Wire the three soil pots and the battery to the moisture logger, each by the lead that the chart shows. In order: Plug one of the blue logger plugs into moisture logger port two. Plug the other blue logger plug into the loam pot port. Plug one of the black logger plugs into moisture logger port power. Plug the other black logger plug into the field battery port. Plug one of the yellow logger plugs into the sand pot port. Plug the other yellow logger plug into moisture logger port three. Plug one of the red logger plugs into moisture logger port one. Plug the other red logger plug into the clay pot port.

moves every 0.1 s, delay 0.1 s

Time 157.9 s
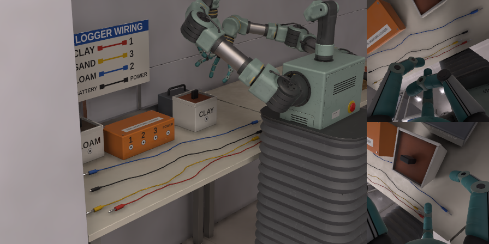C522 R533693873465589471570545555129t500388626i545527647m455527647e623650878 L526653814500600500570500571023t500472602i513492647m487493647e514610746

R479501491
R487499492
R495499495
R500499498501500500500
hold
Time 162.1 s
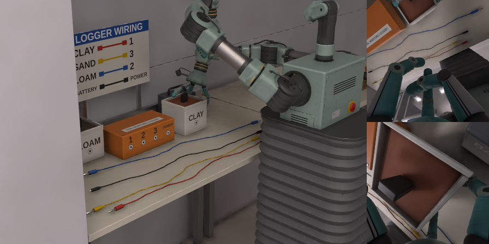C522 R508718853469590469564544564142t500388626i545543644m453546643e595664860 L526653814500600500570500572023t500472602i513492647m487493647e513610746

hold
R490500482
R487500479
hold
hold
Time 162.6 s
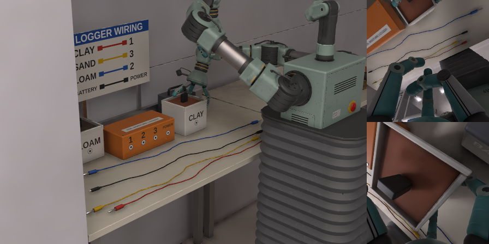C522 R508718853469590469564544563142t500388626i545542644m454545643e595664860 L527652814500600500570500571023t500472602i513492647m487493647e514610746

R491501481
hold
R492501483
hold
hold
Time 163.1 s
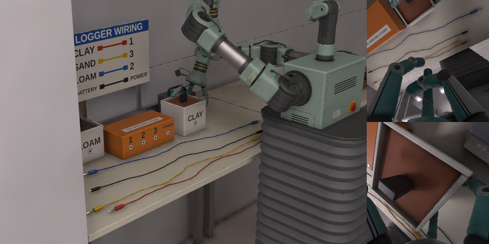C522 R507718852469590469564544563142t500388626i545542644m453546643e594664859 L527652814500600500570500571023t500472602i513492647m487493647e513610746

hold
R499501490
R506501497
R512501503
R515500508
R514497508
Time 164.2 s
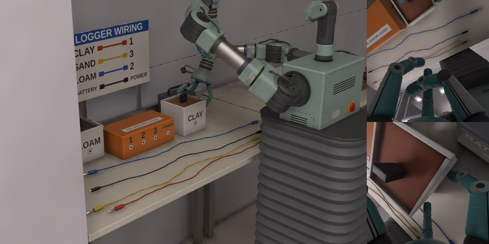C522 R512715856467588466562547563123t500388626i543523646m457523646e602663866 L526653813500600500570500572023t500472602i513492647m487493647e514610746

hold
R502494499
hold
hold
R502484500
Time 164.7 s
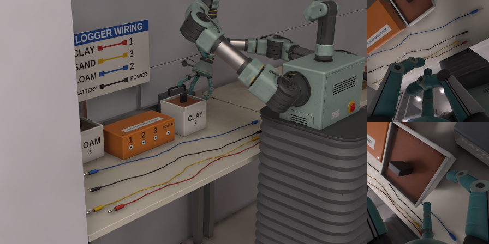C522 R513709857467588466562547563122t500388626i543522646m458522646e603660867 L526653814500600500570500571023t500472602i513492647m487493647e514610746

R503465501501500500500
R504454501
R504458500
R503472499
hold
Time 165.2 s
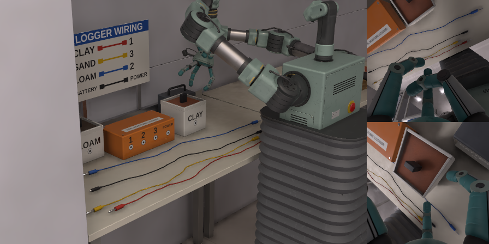C522 R514696858467588467562547563122t500388626i543522646m458522646e603652866 L526653814500600500570500571023t500472602i513492647m487493647e514610746

hold
hold
hold
hold
R502498499
Rt500502502i496501501m505500501
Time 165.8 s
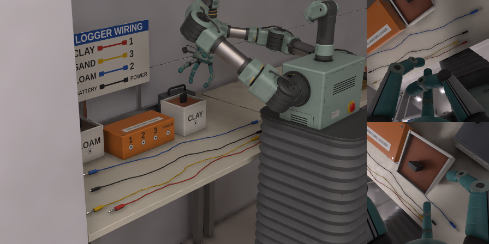C522 R514694858467588467562547563122t500388626i543522646m458522646e603650866 L526653814500600500570500571023t500472602i513492647m487493647e514610746

Rt500513511i490497502m509497502
Rt500520515i493498503m507498503
Rt500519513i493496502m507496502
Rt500522511i491495501m509495501
Rt500523509i490495500m510494500
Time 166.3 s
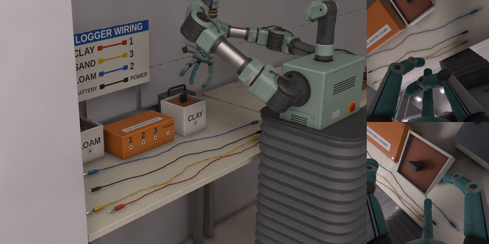C522 R514694858467588467562547563099t500407641i535520649m466520649e603650866 L526653814500600500570500571023t500472602i513492647m487493647e514610746

Rt500527508i490494500m511494500
Rt500532504i490494499m511494499
Rt500532502i489494499m511494498
Rt500531498i490495498m508495498
Rt500530493
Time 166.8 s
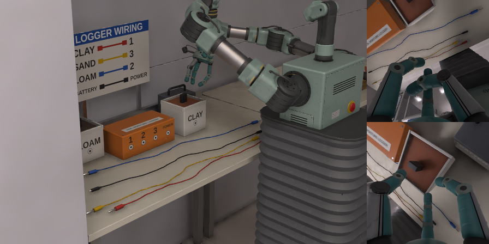C522 R514694858467588467562547563046t500451652i520511648m482511648e603650866 L526653814500600500570500571023t500472602i513492647m487493647e514610746

Rt500529490i497498499
Rt500527487
Rt500525484
Rt500522483
Rt500518485
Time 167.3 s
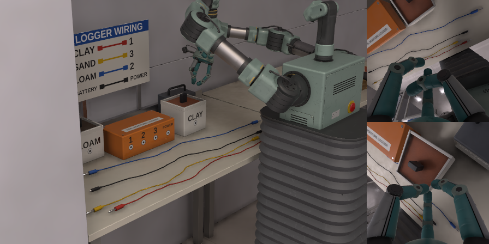C522 R514694858467588467562547563007t500498636i514508647m486508647e603650866 L526653814500600500570500571023t500472602i513492647m487493647e514610746

Rt500515487
R502500500t500513489
Rt500512483
Rt500508488
hold
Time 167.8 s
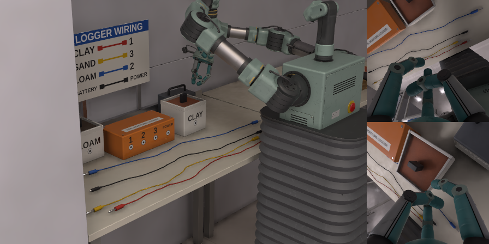C522 R514694858467588467562547563021t500524613i514508647m486508647e603650866 L526653814500600500570500571023t500472602i513492647m487493647e514610746

Rt500501496
Rt500500496
Rt500500496
Rt500500496 L499500496500499500500
L490504488500495500500
Rt500500499 L480510478501488499500
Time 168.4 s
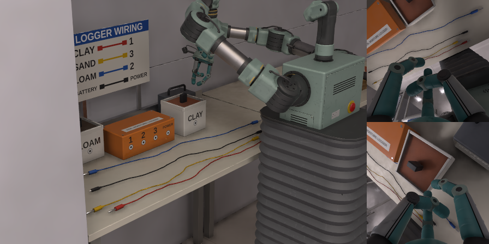C522 R514694858467588467562547563024t500528602i514508647m486508647e603650866 L526653814500600500570500572023t500472602i513492647m487493647e514610746

L470516469502480498500
Rt500500501 L464521463502474497500
Rt500500502 L462524462503469497500
L463527464503467497500
L466531468503466497500
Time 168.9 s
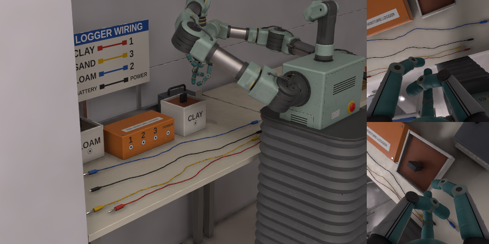C522 R514694858467588467562547563024t500528601i514508647m486508647e603650866 L514659802503600503548496588023t500472602i513493647m487493647e505617733

L468535472503466498500
L470539475503466498500
L471541478504466499500
L470541480504466499500
L467539481504466499500
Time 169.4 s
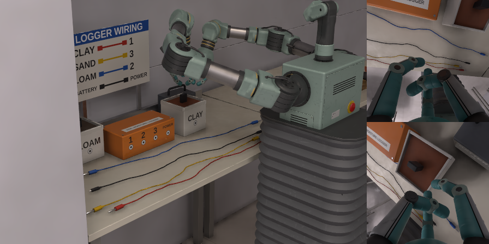C522 R514694858467588467562547563024t500528602i514508647m486508647e603650866 L500675791503600509500491600023t500472602i513493647m487493647e498631716

L464533479504466500500
L460525475504466501500
L458516471504466501500
L457509468504466501500
L456505466504466502500
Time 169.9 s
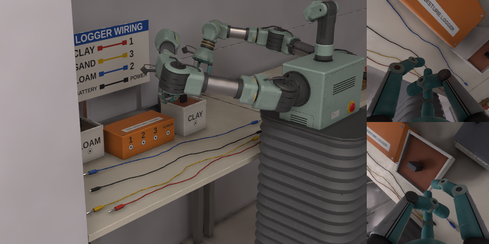C522 R514694858467588467562547563024t500528602i514508647m486508647e603650866 L484688781498599516453485587023t500472602i513493647m487493647e496643703

L456505465504466502500
L456508465504466503500
L457512465504466503500
L458517465503466503500
L459520466503466503500
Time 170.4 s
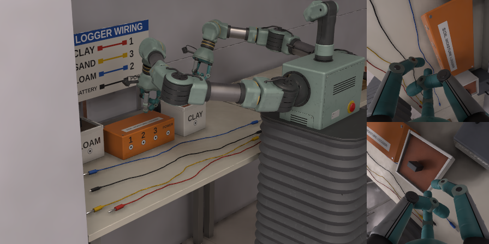C522 R514694858467588467562547563024t500528602i514508647m486508647e603650866 L465692767487598518418479554023t500472602i513493647m487493647e497648692

L461525467502466504500
L463528469502466504500
L464532470502466505500
L466535472502466505500
L468538473501466505500
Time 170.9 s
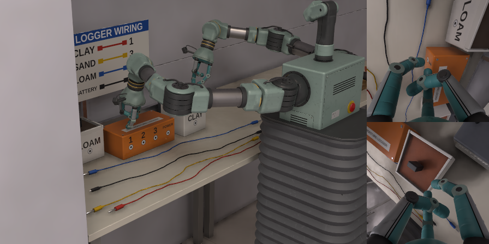C522 R514694858467588467562547563024t500528602i514508647m486508647e603650866 L448703753475596512404474508023t500472602i513493647m487493647e499654686

L469541475500466504500
L471543477500466504500
L472543479500468505500
L476539482500472505500
L480534486500478504500
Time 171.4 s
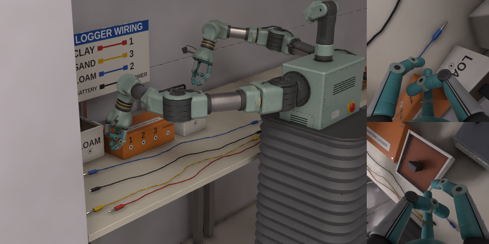C522 R514694858467588467562547563024t500528602i514508647m486508647e603650866 L434721743467594498413469462023t500472602i513493647m487493647e498662688

L485527490500486502500
L490519493
L495510496
hold
hold
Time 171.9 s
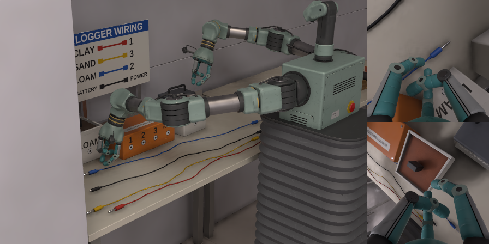C522 R514694858467588467562547563024t500528602i514508647m486508647e603650866 L427732738466593491423467445023t500472602i513493647m487493647e496667692

hold
hold
hold
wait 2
L502497501
L503497502
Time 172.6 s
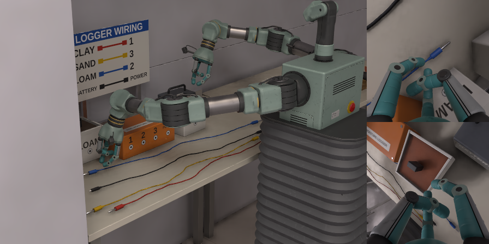C522 R514694858467588467562547563024t500528602i514508647m486508647e603650866 L427732738465593491423466445023t500472602i513493647m487493647e496667693

hold
hold
hold
hold
L495501498500498501500
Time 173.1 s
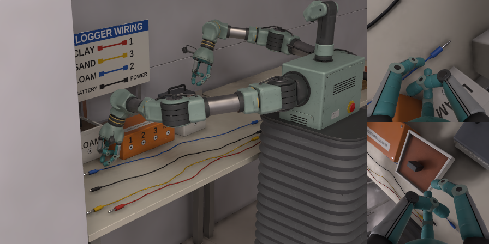C522 R514694858467588467562547563024t500528602i514508647m486508647e603650866 L427732738465593491423466445023t500472602i513493647m487493647e496667693

L489505496500496501500
L486511496500495500500
L488515497500495500500
L492516499
L496515500
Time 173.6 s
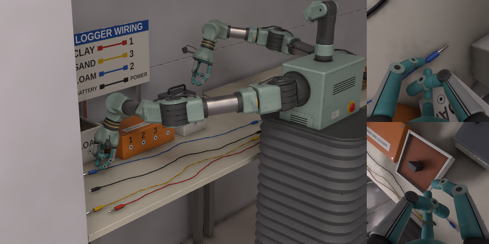C522 R514694858467588467562547563024t500528602i514508647m486508647e603650866 L422736737466593490426467441023t500472602i513493647m487493647e495669697

L499512501
L501509501
Li502498501
R502499500 Li504494502m500499500
Li506490504m500497500
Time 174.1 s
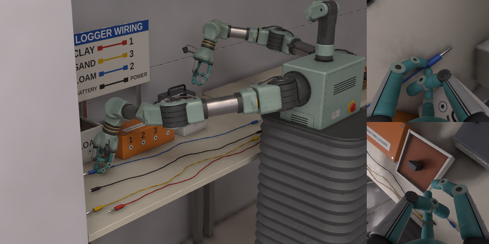C522 R514694858467588467562547563024t500528602i514508647m486508647e603650866 L421740738465593490427466441020t500472603i512496645m487494646e495671699

L501504499t500500499i507487505m499495501
Lt500500498i507485505m499495501
Lt500500499i507484505m498494502
Li487502494m514506492
Lt500500501m514507492
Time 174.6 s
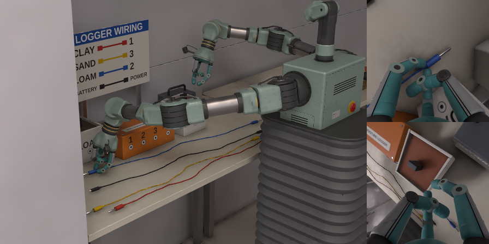C522 R514694858467588467562547563024t500528602i514508647m486508647e603650866 L421740737465593490427466441022t500472601i511493645m487492646e495671699

Li489503495m510506494
Lt500500501i493499498m507501497
Li494497499m506499498
Lt500500498m506498499
Lt500501497i494498499
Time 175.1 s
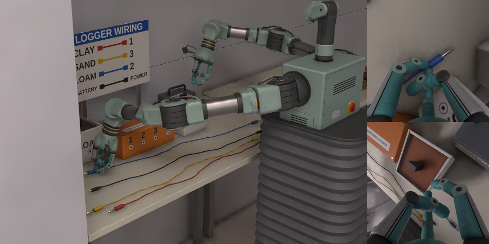C522 R514694858467588467562547563024t500528602i514508647m486508647e603650866 L421741738465593490427466441015t500472602i507497643m490496643e495672699

Lm505498499
Li494499498
hold
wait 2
L504496500499502500500
L507491501500504500500
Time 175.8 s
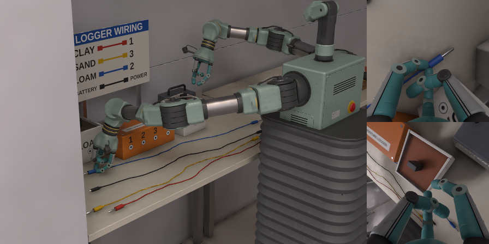C522 R514694858467588467562547563024t500528602i514508647m486508647e603650866 L421741738465593490427466441014t500473599i507497643m490496644e495672699

L511483503500509500500
L515474504501513501500i492501497m506500498
L519464503502520501500t500500499i491502496
L523459500502525501500i490502495
L527459492503530500500i490502495m507501497
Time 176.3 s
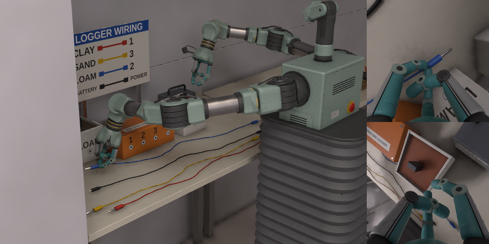C522 R514694858467588467562547563024t500528602i514508647m486508647e603650866 L425734739464593495420466451015t500473599i506496644m489494645e496668692

L532466487503532500500t500500501
L543479492503533500500t500499501i490501495m508501496
L553490504504534500500
L561499517504534499500
L563504524503534498500
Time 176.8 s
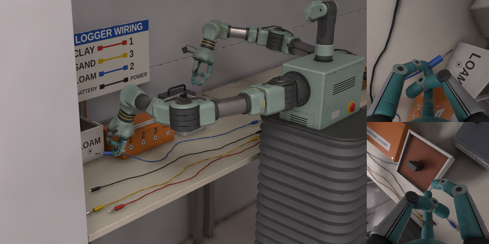C522 R514694858467588467562547563024t500528602i514508647m486508647e603650866 L439723737465593515406466490015t500472599i505496643m488494645e504664673

L563507528503534498500
L561509531503534498500
L559511533503534498500
L555512536503533497500e494502508
L546512537503530497500e489502517
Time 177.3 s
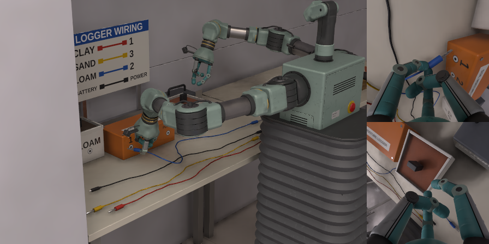C522 R514694858467588467562547563024t500528602i514508647m486508647e603650866 L465726749479592533412468534016t500472599i505496643m488494645e508664667

L533511536502524498500
L518509530501516499500
L507507523
hold
L501501505501501499500
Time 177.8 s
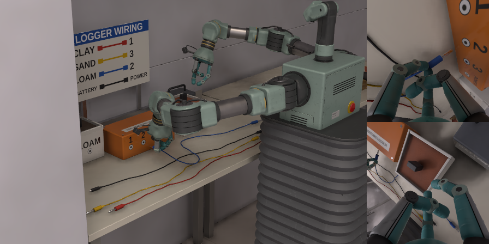C522 R514694858467588467562547563024t500528602i514508647m486508647e603650866 L477731763493592539426469559016t500472599i505496643m488494645e504665674

hold
hold
L501498500
hold
L500498502500499501500
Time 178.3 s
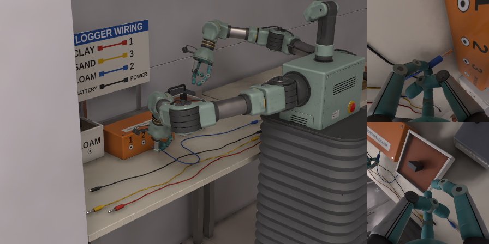C522 R514694858467588467562547563024t500528602i514508647m486508647e603650866 L477731764494591540426469560016t500472599i505496643m488494645e503666675

L497498504502497502500
L495497507503496504500
L493497508504495504500
L493497508503495504500
L494498507
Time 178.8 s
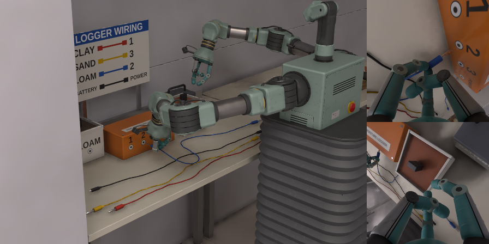C522 R514694858467588467562547563024t500528602i514508647m486508647e603650866 L475731767489590543425464555016t500472599i505496643m488494645e503666675

L494498507501498502500
L495498506
L495498506
L496498506
L497498505
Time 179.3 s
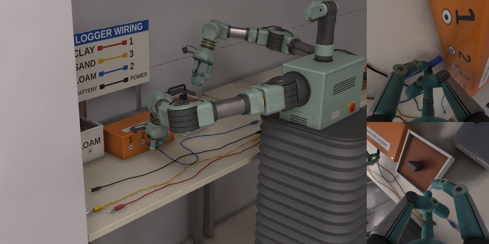C522 R514694858467588467562547563024t500528602i514508647m486508647e603650866 L472731769486589543424462553016t500472599i505496643m488494645e502666677

hold
hold
hold
hold
hold
L500498502
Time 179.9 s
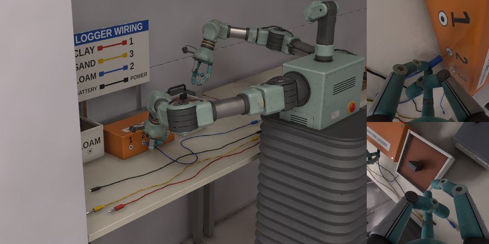C522 R514694858467588467562547563024t500528602i514508647m486508647e603650866 L471731770486589543424462553015t500472599i505496643m488494645e502667679

L498497504
L495496507
L492495509501500501500
L489495510
L488494511502499502500
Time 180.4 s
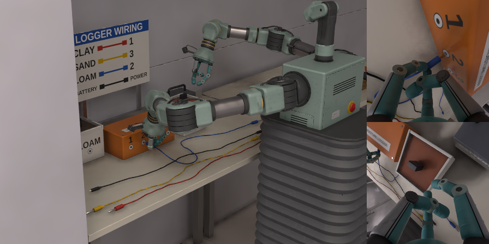C522 R514694858467588467562547563024t500528602i514508647m486508647e603650866 L469730772486589544424462553018t500472599i504493644m488491646e501667680

L488495512t500500501i490505494
L488495513i489506494
L490496512t500500502i489509493m507508496
Lt500500502i489509493m508509495
L498499505t500500501i491507494
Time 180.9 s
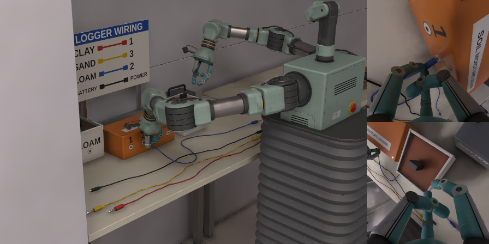C522 R514694857467588467562547563024t500528602i514508647m486508647e603651866 L466729775486589544424462552023t500472601i504487645m488487646e499667684

L503499500
L506500497
L507501497
L506501497500500500500
hold
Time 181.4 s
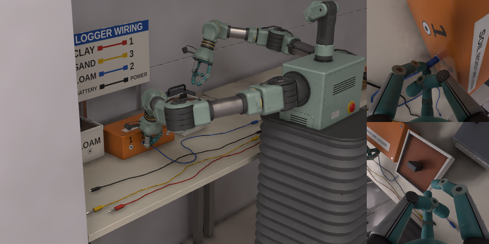C522 R514694858467588467562547563024t500528602i514508647m486508647e603650866 L466730775485588545424461552018t500472601i505492644m489492645e500667683

Lt500500499i491502495
Li492502496
Lt500500501i492503495
Li492503495m508500497
Li506496500m494496500
Lt500501497m494496499
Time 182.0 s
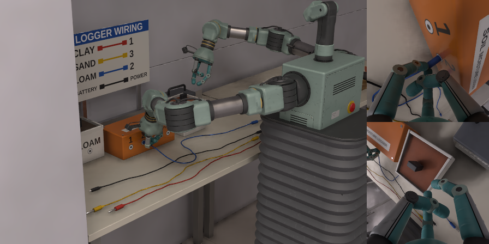C522 R514694858467588467562547563024t500528602i514508647m486508647e603650866 L467730775485588544424461552015t500472602i504495643m489494644e500667683

Li505495499m494496499
Li507495502m497498501
Li505499503m501501502
Li503502503m504502501
Lt500500501i501503502m503502502
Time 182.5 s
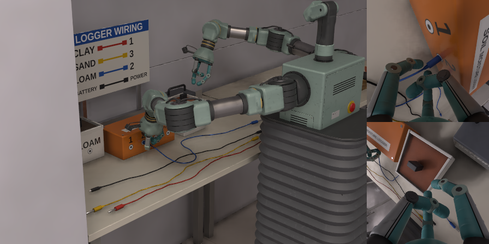C522 R514694858467588467562547563024t500528602i514508647m486508647e603650866 L467730775485588544424461552026t500473599i513489645m484491645e500667683

hold
Lt500499502
Lt500499502
Lt500499502
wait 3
L504495497
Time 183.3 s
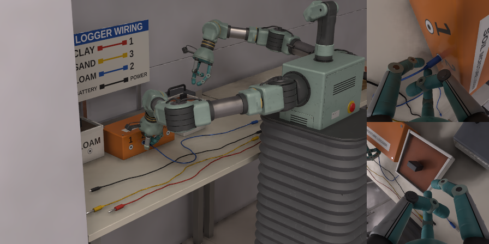C522 R514694858467588467562547563024t500528602i514508647m486508647e603650866 L467730774485588544424461552024t500471602i513492646m486492646e500667683

L507491494
L513488489
L519486485
L530486479500501500500
L541486475500504501500
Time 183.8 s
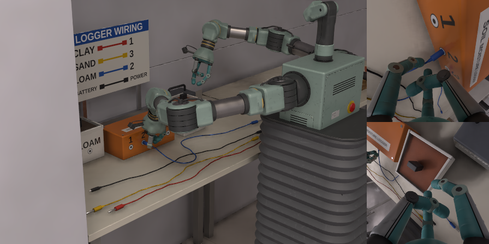C522 R514694858467588467562547563024t500528602i514508647m486508647e603650866 L471727771485588544424461552024t500471602i513492646m486492646e501666679

L553489473498512501500
L560492475497521502500
L564496488496527502500
L563498503496530502500
L559499523497530502500e485500523
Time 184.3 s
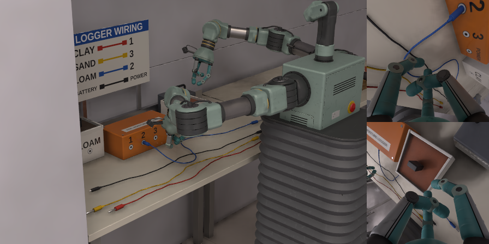C522 R514694858467588467562547563024t500528602i514508647m486508647e603650866 L493724762493589544439461569024t500471602i513492646m486492646e508664667

L554499538497529503500
L550498548498528503500
L548498552498527503500
L547498553498527503500
L546498553498527504500
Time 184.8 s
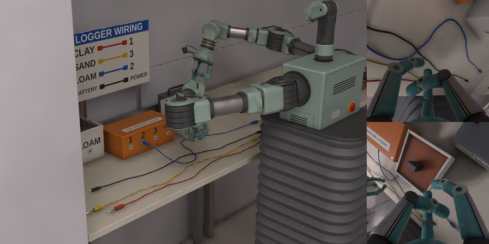C522 R514694858467588467562547563024t500528602i514508647m486508647e603650866 L515724779507591541474462589024t500471602i513492646m486492646e500665683

L546498554499527504500e483498580
L546499554499527504500e488497580
L545499555500527504500
L545499555500527504500
L544499555500527504500
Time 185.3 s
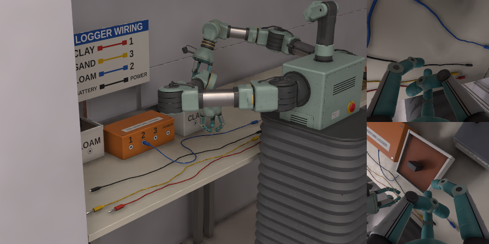C522 R514694858467588467562547563024t500528602i514508647m486508647e603650866 L533724801516592534512464592024t500471602i513492646m486492646e493664715

L544500555501526504500
L544501555501526504500
L544502555501526504500
L543502555501527504500
L543503555502527504500
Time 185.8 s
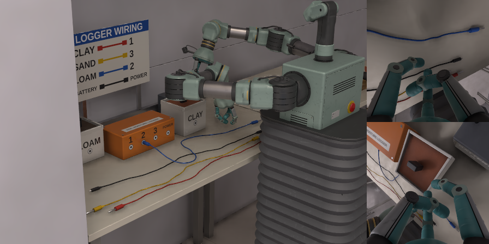C522 R514694858467588467562547563024t500528602i514508647m486508647e603650866 L551725824523594527548465581024t500471602i513492646m486492646e498664747

L543505555503527503500
L543507554503526503500
L538509548502521502500
L533510540502515502500
L525511528
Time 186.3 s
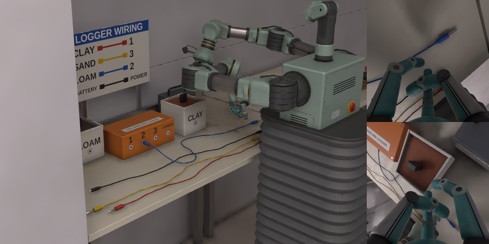C522 R514694858467588467562547563024t500528602i514508647m486508647e603650866 L568728846527594520574466558024t500471602i513492646m486492646e512664774

L518510518
L510507509
hold
hold
hold
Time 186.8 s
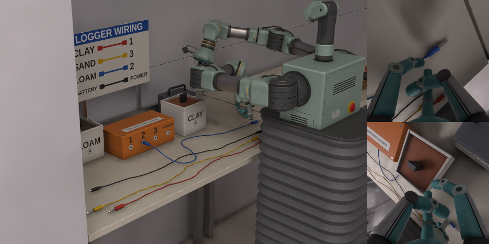C522 R514694858467588467562547563024t500528602i514508647m486508647e603650866 L574732853528594519577466554024t500471602i513492646m486492646e520666783

hold
hold
L500499498
L499499497
hold
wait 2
